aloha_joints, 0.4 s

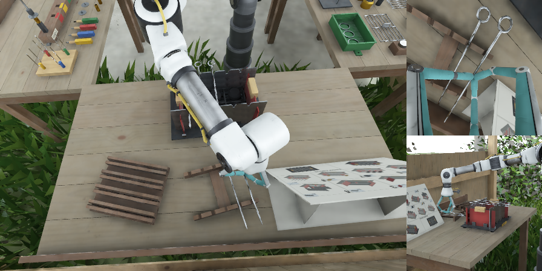R joints 76 42 -87 53 -95 78 109, 662 -343 34, 0 0 -100, 15 99 0, 1, tips 0 -8 166, 5 3 168, -5 3 167. Torso joints 391. Base. Camera 789 -513 697, -43 14 -89, 39 92 -4
[1.335, 0.735, -1.513, 0.916, -1.657, 1.366, 1.903, 0.00, 0.000, -0.008, 0.166, 0.005, 0.003, 0.168, -0.005, 0.003, 0.167, 0.391, 0.000, 0.000, 0.000]

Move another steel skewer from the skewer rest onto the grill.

[1.496, 0.795, -1.515, 1.035, -1.625, 1.530, 1.957, 0.00, 0.000, -0.006, 0.165, 0.000, 0.000, 0.164, -0.002, 0.001, 0.164, 0.392, 0.000, 0.000, 0.000]
